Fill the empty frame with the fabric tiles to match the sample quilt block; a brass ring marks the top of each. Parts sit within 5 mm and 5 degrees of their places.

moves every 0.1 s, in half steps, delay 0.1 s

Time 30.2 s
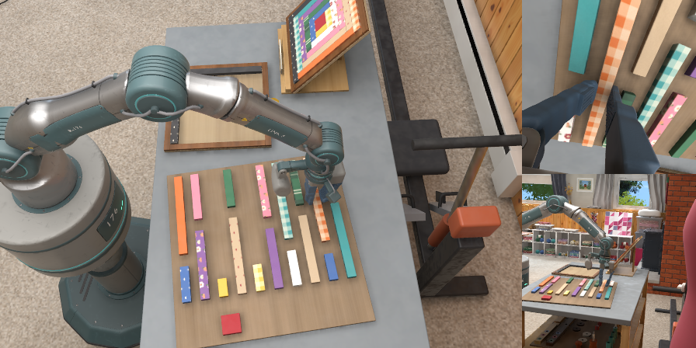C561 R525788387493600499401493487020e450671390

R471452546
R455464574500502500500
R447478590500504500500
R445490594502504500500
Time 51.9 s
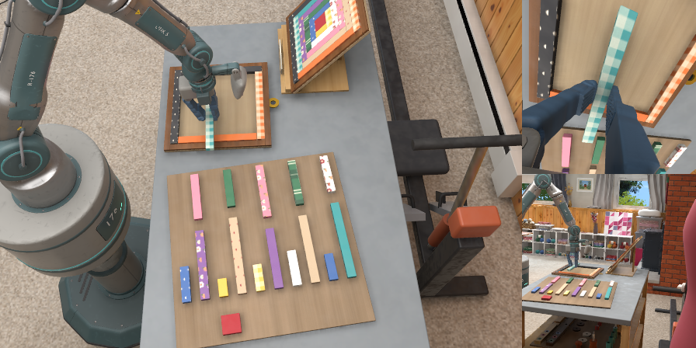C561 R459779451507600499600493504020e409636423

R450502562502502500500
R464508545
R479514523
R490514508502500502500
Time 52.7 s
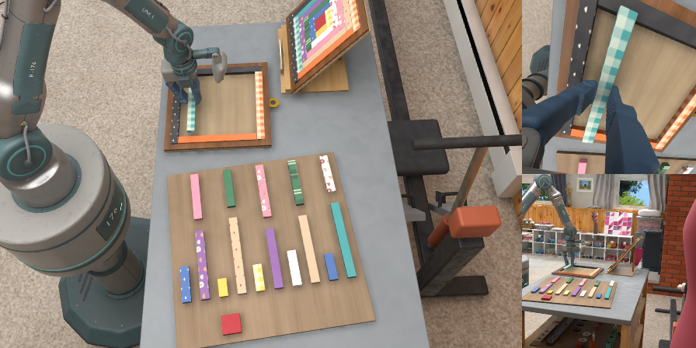C561 R448782466506600500600494502020e405637432

R494506500504500494500
R490514502506502492500
R490516502506502494500
R496510500502500498500
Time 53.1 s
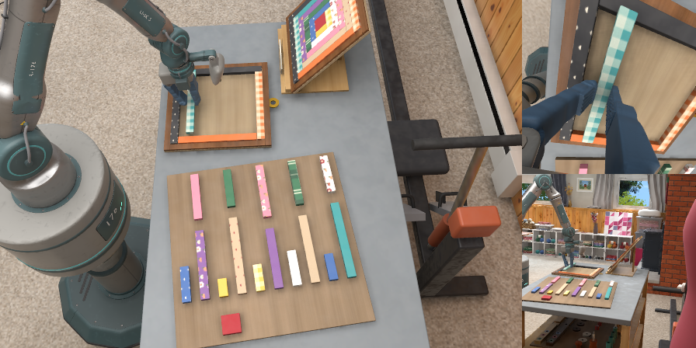C561 R447785466509600502600491501020e405637433

R498506496
R498504496498500500500
R498510496496500500500
R498514498494500500510
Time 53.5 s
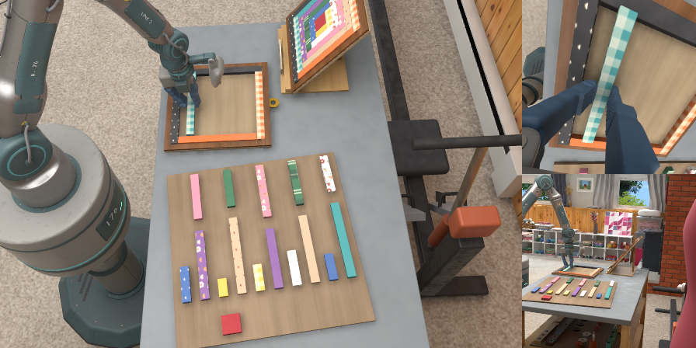C561 R447787466510600502600490501020e406638434

R498510500496500498505
hold
hold
R496498496500500502500
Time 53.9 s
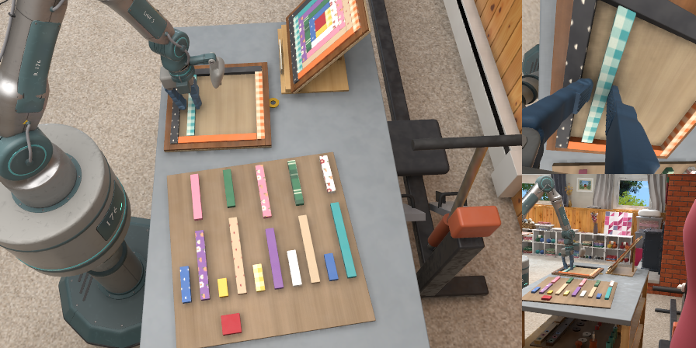C561 R447789466510599500599490501026e407640436

R498496498500500508500
R498492498500500516500
R498490498500500520500
R496490498502500520500
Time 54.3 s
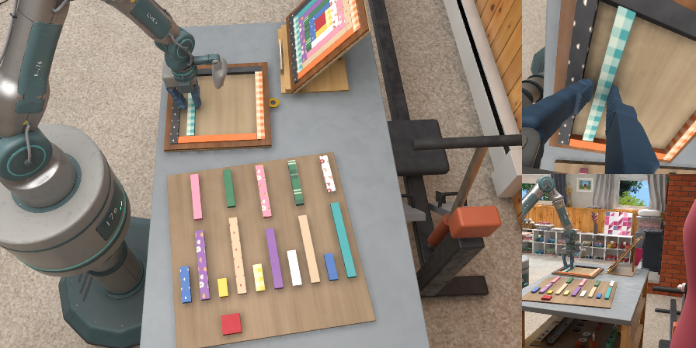C561 R447788466501600499600500501025e409641435

R484494498
R472496499500500504500
R468496499
R476498499
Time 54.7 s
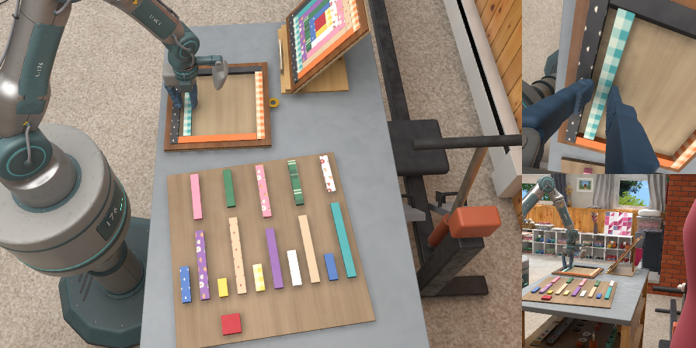C561 R443787466495600500600505502025e409641435

R484498498
R490498498
hold
hold
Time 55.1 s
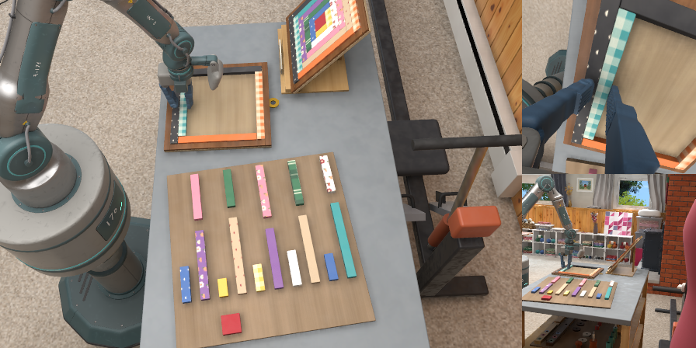C561 R441787466495600500600505501025e408640435

R500496498
R504492498
R504476498500498500500
R504458496500496500503
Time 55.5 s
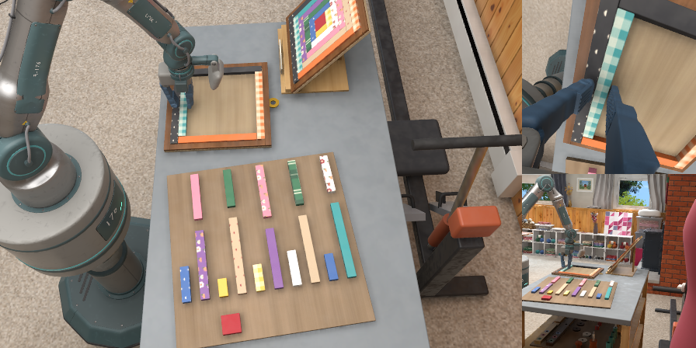C561 R441786466495600500600505502025e408640435

R512448482500484500500
R525448469500470498500
R542454451500454498500
R553464439500444498500
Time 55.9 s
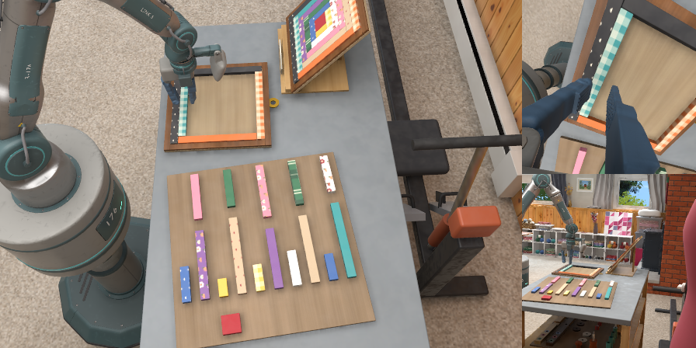C561 R446776461496600499598504518028e404635428

R563476429500438498500
R568482425499434497500
R569488421499432497500
R569494419501430496500
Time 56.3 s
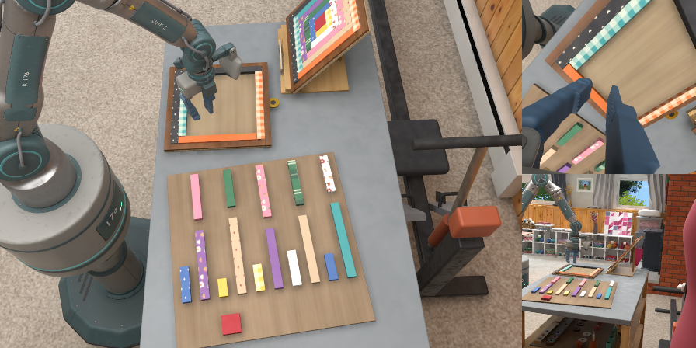C561 R460771446497600499579503561028e407633420

R572498419501430496500
R571498420500432497500
R571498422501432497500
R568498422501432497500
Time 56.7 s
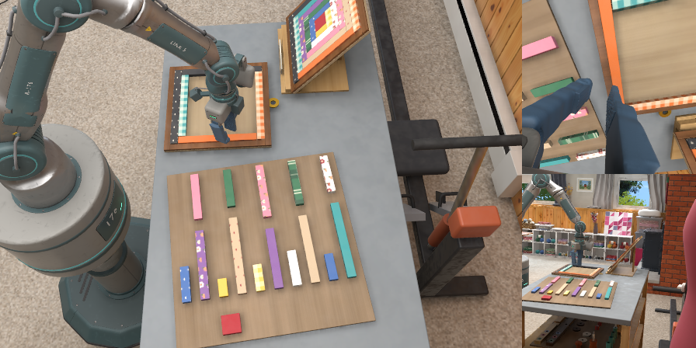C561 R475771429499600500539500592028e414635411

R568498422499432498500
R569498420500432498500
R570498420500432500500
R570498420502432500500
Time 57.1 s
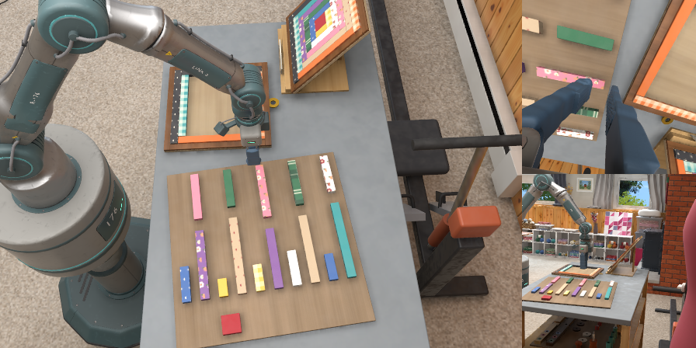C561 R490771413500600501489499599028e422639403

R569498421502432500500
R569498421501432498500
R568496421500432500500
R568496422500432500500
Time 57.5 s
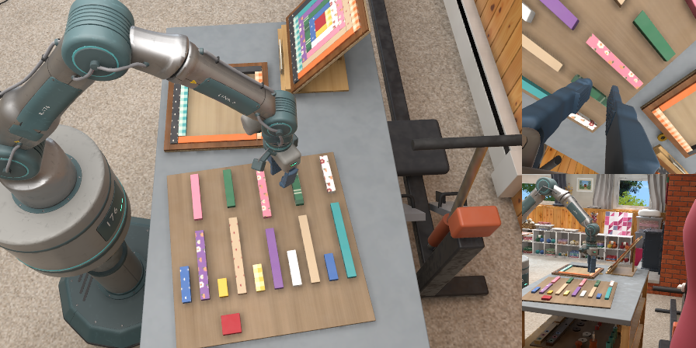C561 R506771396498600503442496581028e431646395

R569498422500432500500
R568498420500432500500
R569498421498432501500
R567498423498432501500
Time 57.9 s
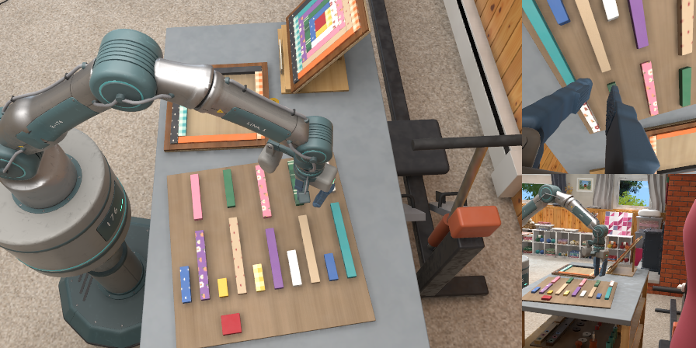C561 R521771379495600503410494542028e440657386

R564498428498436501500
R558498432498444500500
R547502444498456500500
R537506455500468500500
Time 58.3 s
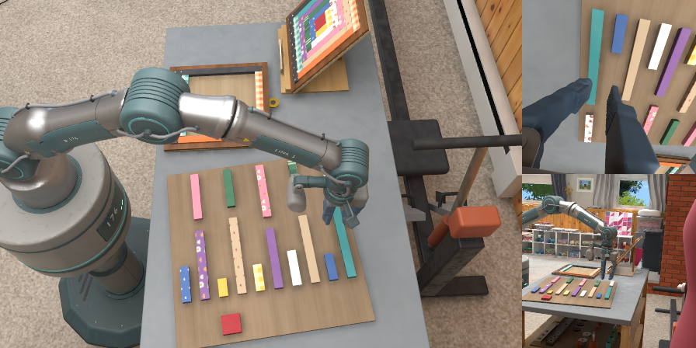C561 R535771364493600500400493499028e450672379

R523510473500482500500
R509514489
R500510498
R498500500498500498500
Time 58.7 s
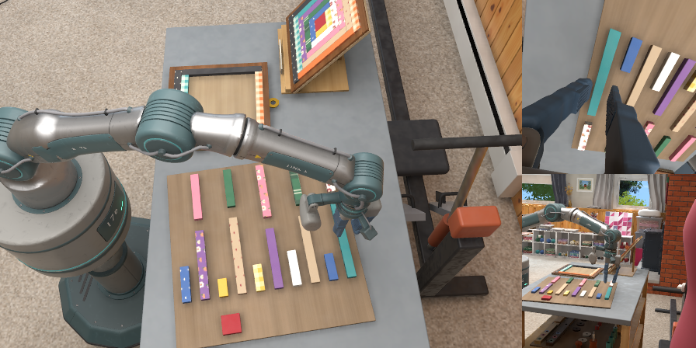C561 R539774359492600500401492487028e454683376

R498496500
hold
R498502502
R498516500
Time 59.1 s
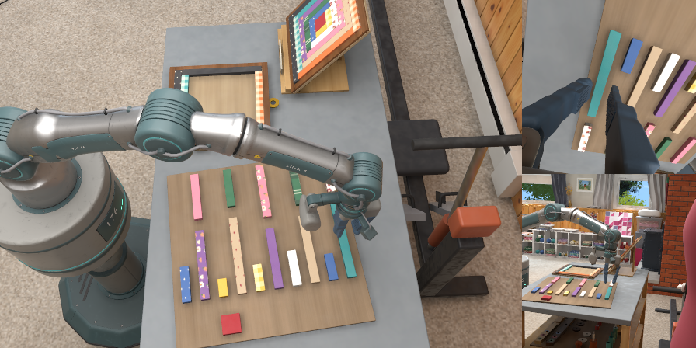C561 R540774358493600499401493487028e454683376

R498532500
R498544500
R498546502
R498540502
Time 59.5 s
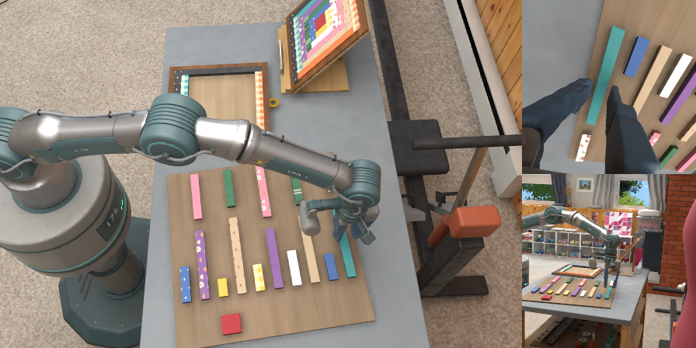C561 R540782358493600499401493487028e455686376

R498532500
R498522500
R498512500
R498504502
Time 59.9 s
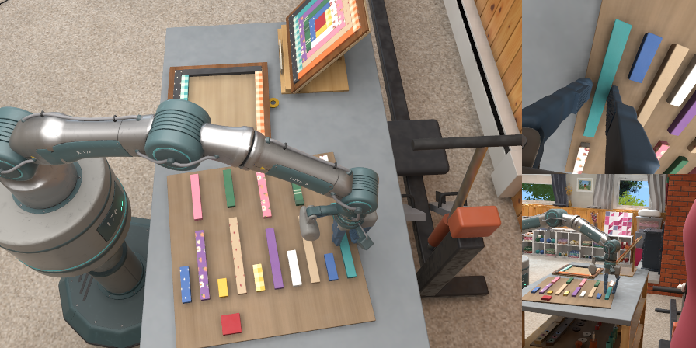C561 R540789358493600499401493487028e456690376

hold
hold
R498498500
R498498500500498500486
hold
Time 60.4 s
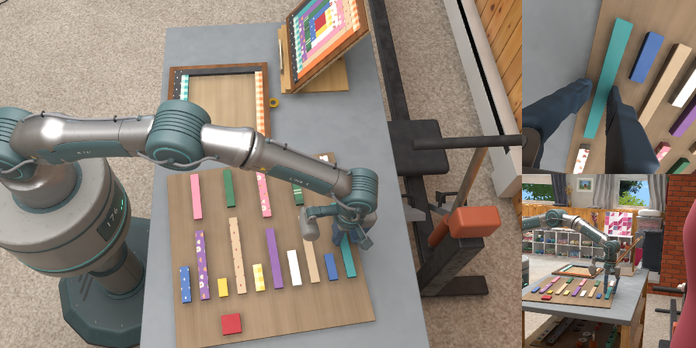C561 R540789358493600499401493487028e457691376

hold
hold
hold
hold
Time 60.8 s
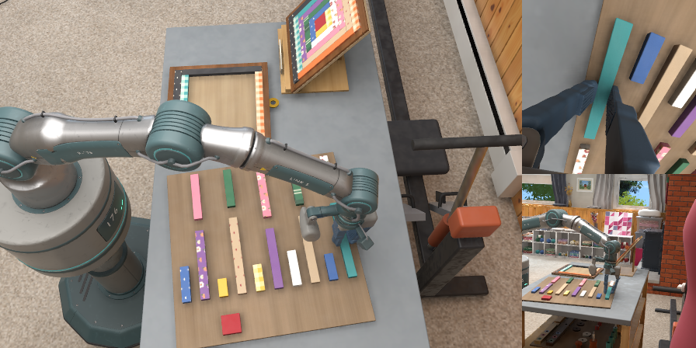C561 R540789358493600499401493486020e457691376

R496494501500500500493
R496478501500500500504
R493458505
R480452529500492500500
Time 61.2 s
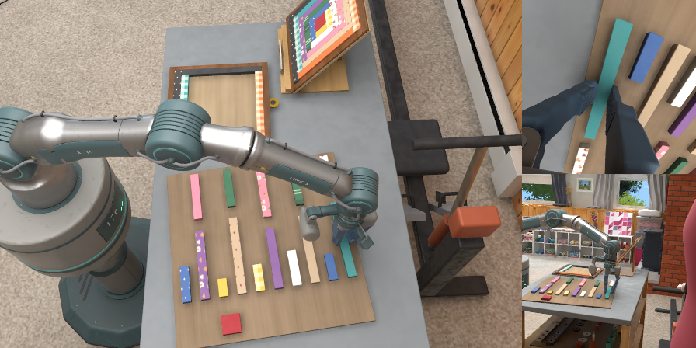C561 R540788358493600499401493486020e456690376

R461456559500482500500
R448470581500474500500
R443482588500470500500
R442494592500468500500
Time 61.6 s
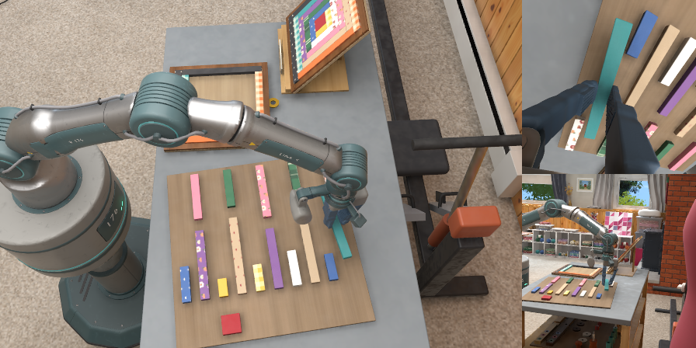C561 R533780369494600498403493475019e451675382

R442496593502468501500
R442498591501468503500
R442496590501468503500
R441496591500468500500
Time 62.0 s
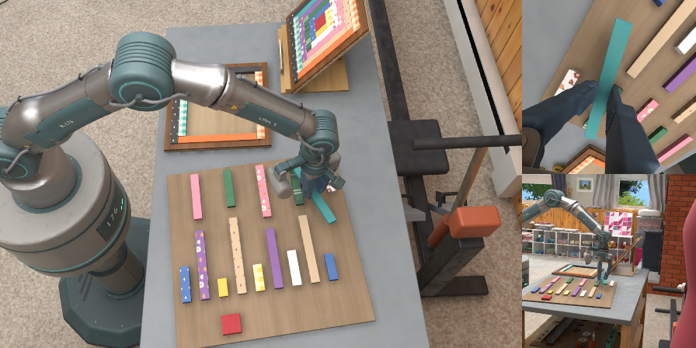C561 R521779389494600497412494453019e445662392

R441496590500468500500
R442498591502468501500
R441498591502468501500
R442496590501468501500
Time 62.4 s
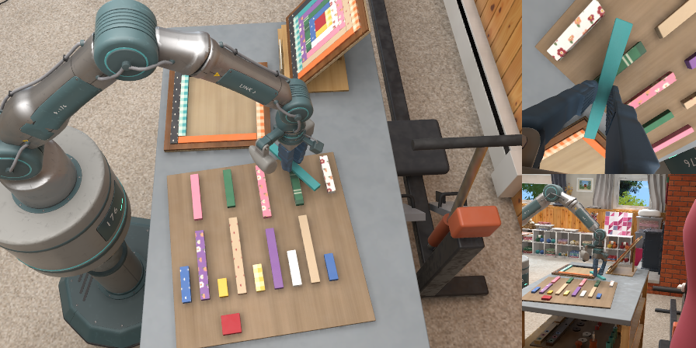C561 R509779409495600495426493433019e438655403

R440496591501470501500
R443498590503470500500
R442498589502468499500
R442496590500468500500
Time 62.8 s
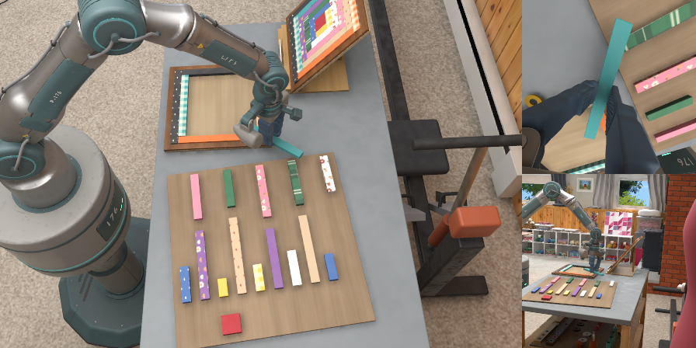C561 R497779429496600494444493418019e432650413

R441496590501468502500
R442496590503468501500
R441498591503468501500
R441498590501468502500
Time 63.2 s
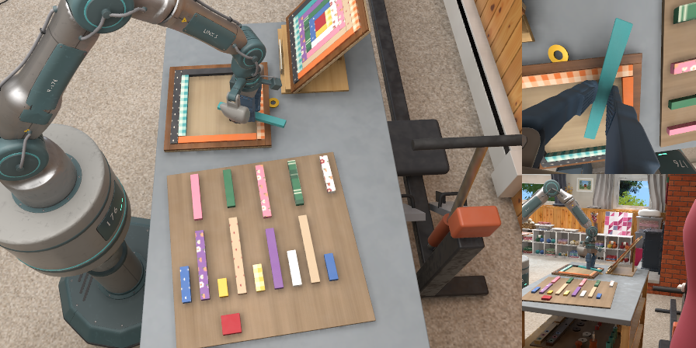C561 R485779448498600494465493406019e425647424

R443498590500470500500
R444496587502470500500
R445498583502472502500
R454502570502476502500
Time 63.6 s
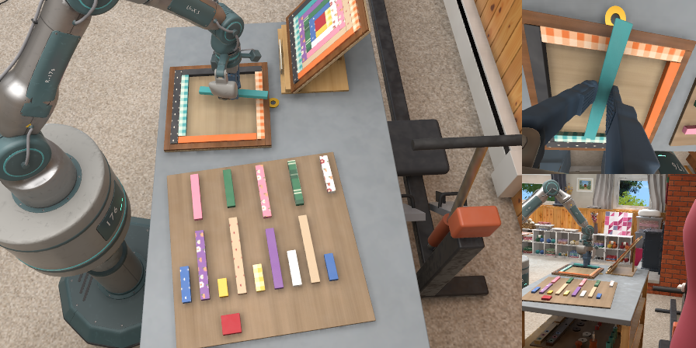C561 R473779468500600493488493401019e418647434

R463506554502482500500
R477510532502490500500
R488512516
R496508504
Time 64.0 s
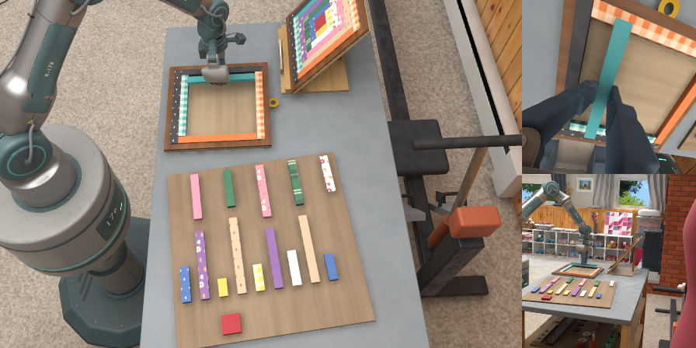C561 R465781480500600493502493400019e415648441

R498502500
hold
hold
R500504504504500496500
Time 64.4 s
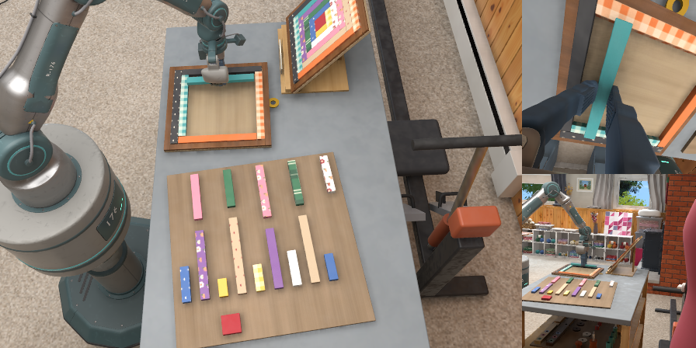C561 R465783481500600494502494400019e415649441

R502512510508502494500
R500514508506502494500
R498512502
R496506500500500500500
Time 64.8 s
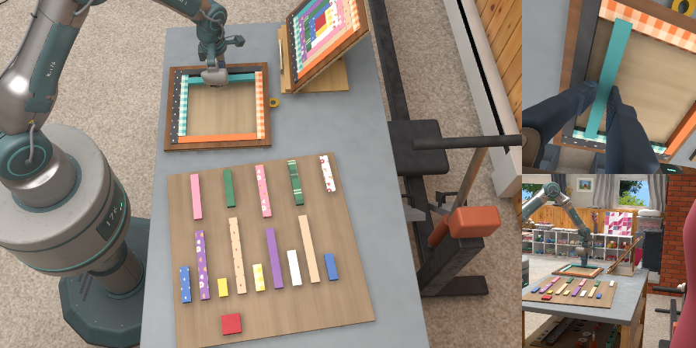C561 R466785482503600497501497400019e415649442

R496504498500500502500
R496508498500500504500
R498514498500500506510
R498510498500500504506
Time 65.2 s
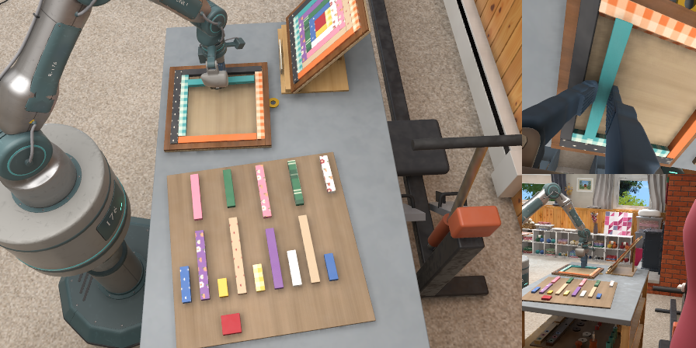C561 R465787482502600497501497400019e417651443

R498502498
hold
R498498502502500500500
R498492500510498500500
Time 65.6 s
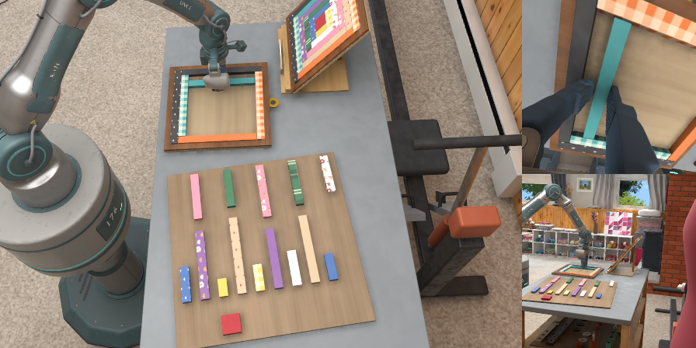C561 R465789482500600497501497400025e418652443

R498486500516498498500
R498488510
R497494522504500500500
R497498526
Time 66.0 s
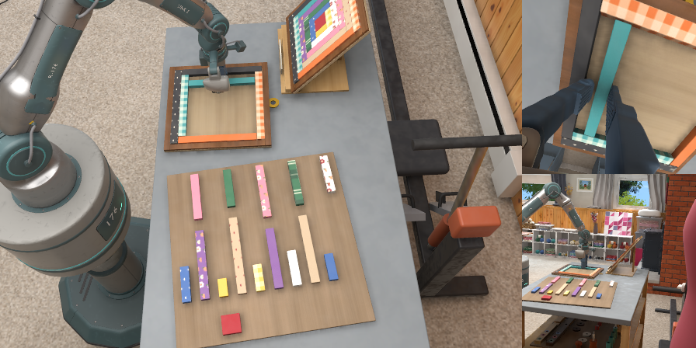C561 R465787483500600505502505400025e417650441

R498498520
R496498512
R498496506
hold
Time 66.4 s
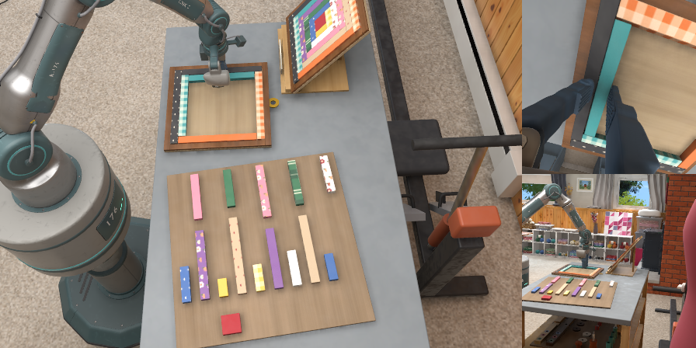C561 R465788488500600505502505400025e417652443

hold
R498498500
hold
hold
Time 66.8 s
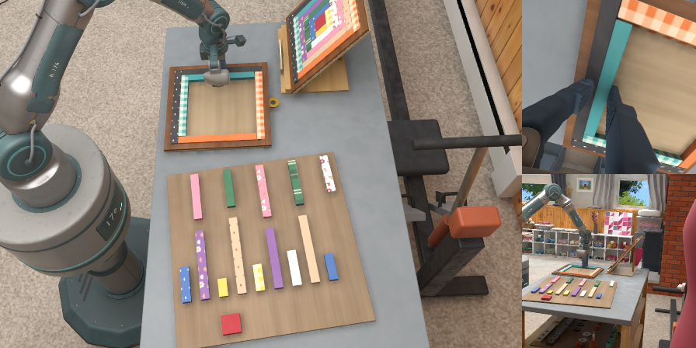C561 R465788488500600505502505400025e417652443

R498496496
R498490492
R498472490
R498454486500502500503
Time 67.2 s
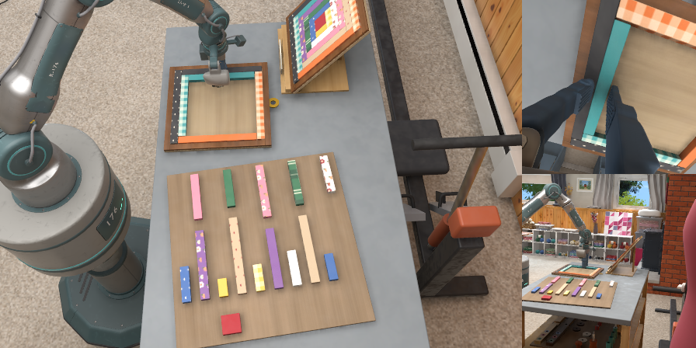C561 R465787487500600505502505400025e417651443

R501440464500512500500
R503438436498524500500
R505450410498530500500
R505466393496532500500
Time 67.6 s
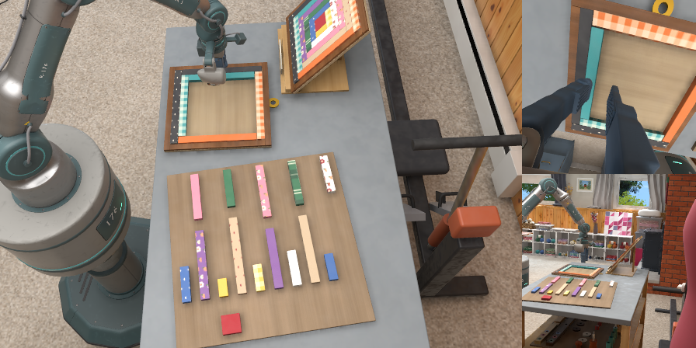C561 R466775478501600505490505401029e413643435

R506480386496534500500
R505488387496534501500
R506494387496534501500
R505498385496534501500
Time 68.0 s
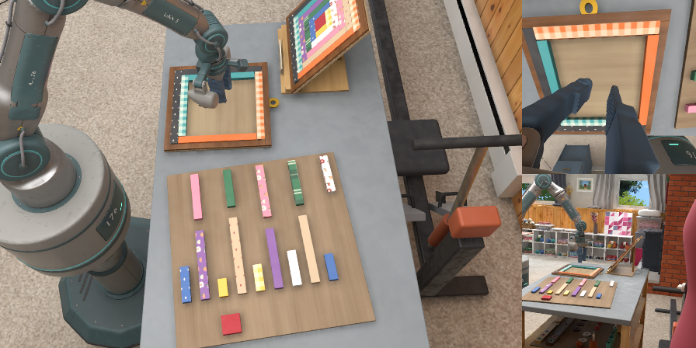C561 R467771454501600503465503406028e411636423

R505498384496534501500
R505498385495534503500
R508498386495534503500
R505498385496534500500
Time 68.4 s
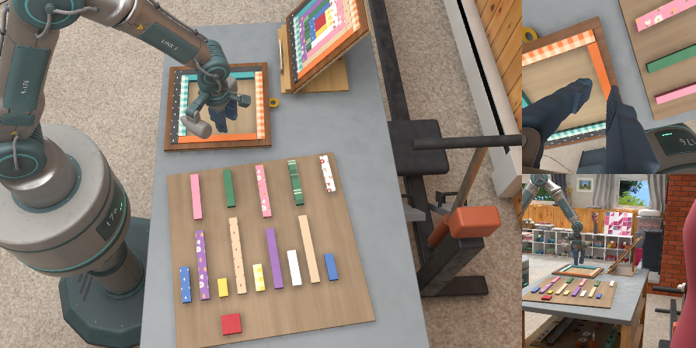C561 R469771430500600501443500418028e411633411

R506498384496534501500
R504498384496534501500
R507498386497534503500
R505498385496534502500
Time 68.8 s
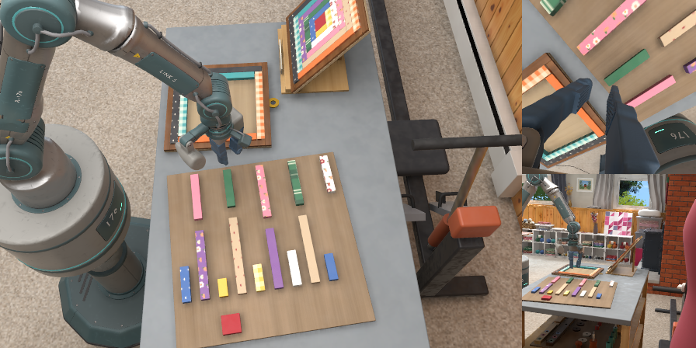C561 R470771406498600500424499435028e412632401

R506498384496534502500
R506498384496534502500
R508498385496534502500
R506500386496534503500
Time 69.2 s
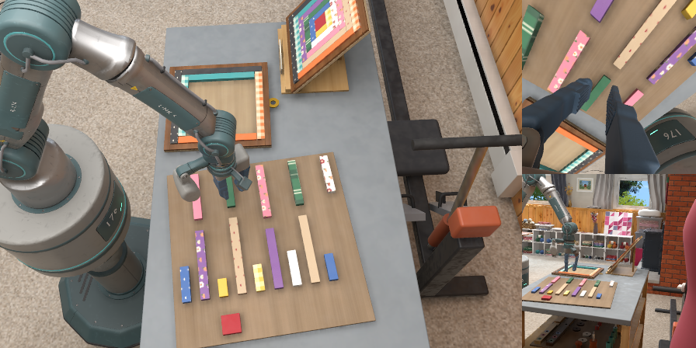C561 R472771381496600499410496456028e413633389

R506500389497534503500
R506500393497532503500
R505500407497526503500
R504504425498520501500
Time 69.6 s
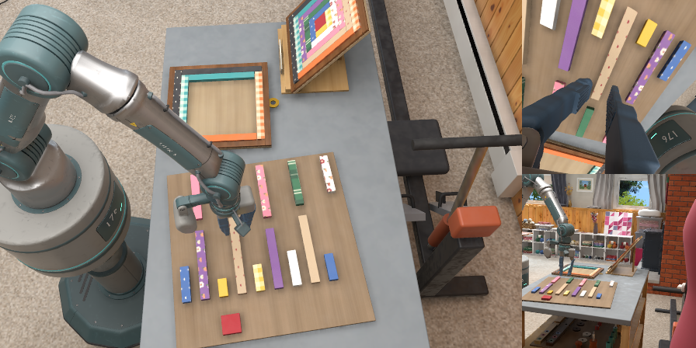C561 R473771358494600500402494479028e416636378

R503512454
R500516478498504500500
R499510494
hold
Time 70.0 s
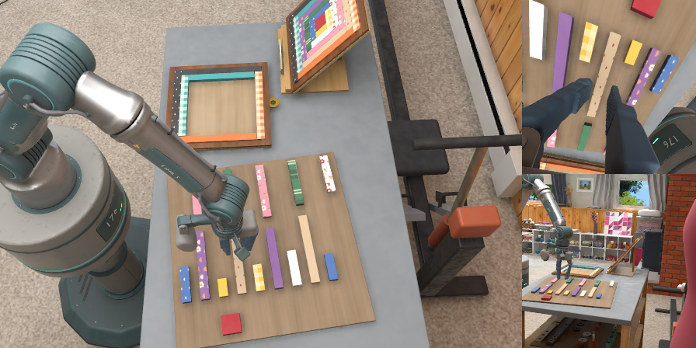C561 R474774349493600500401493487028e418639372

hold
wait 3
R500498502
hold
R500498502
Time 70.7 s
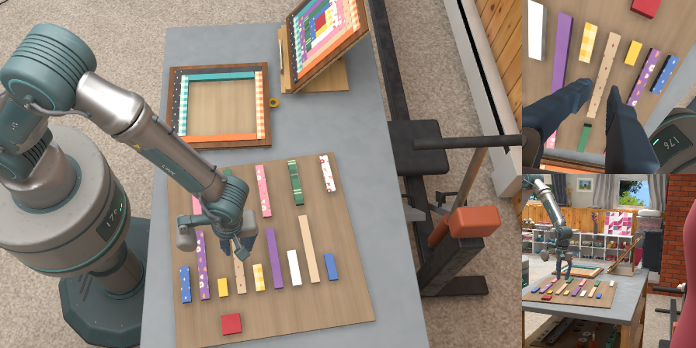C561 R474774349493600499401493487028e418639372

hold
hold
R497516504
R497534506500502500500
R497546506
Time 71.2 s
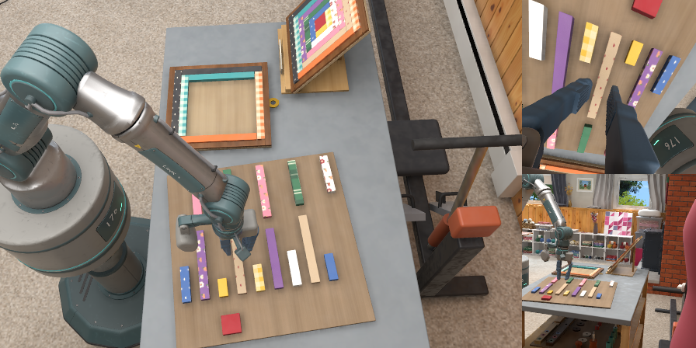C561 R474776350493600499401493487028e419640372

R497546504
R499540504
R500532502
R500522502
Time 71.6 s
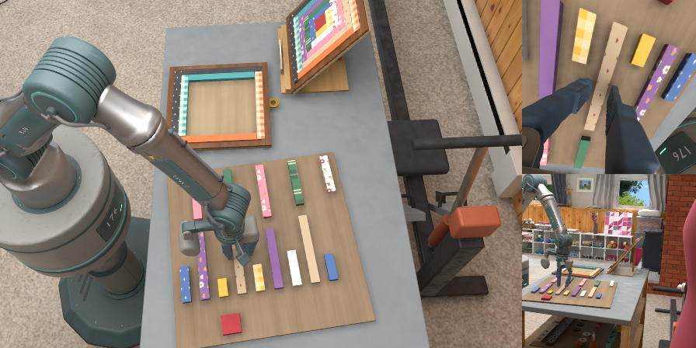C561 R474786351493600499401493487028e425645370

R500512500
R500504500
hold
hold
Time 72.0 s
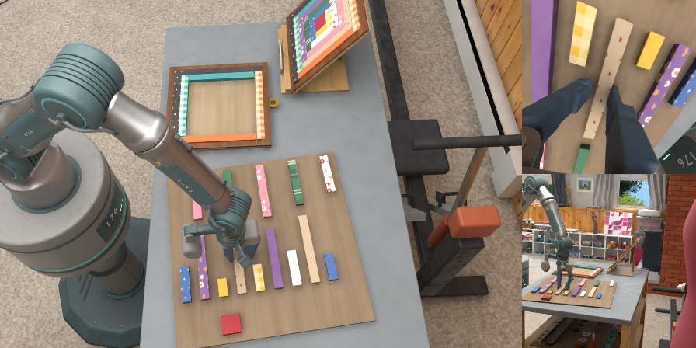C561 R474789350493600499401493487028e427647370

hold
R498498502500500500486
hold
hold
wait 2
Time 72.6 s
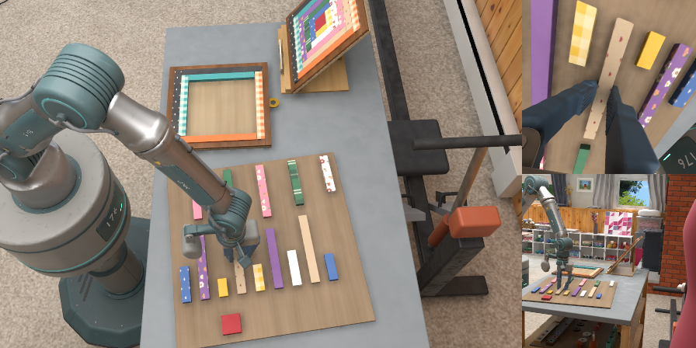C561 R474789350493600499401493487020e427647370

hold
R498486502500500500493
R498466502
R499454522500500500504
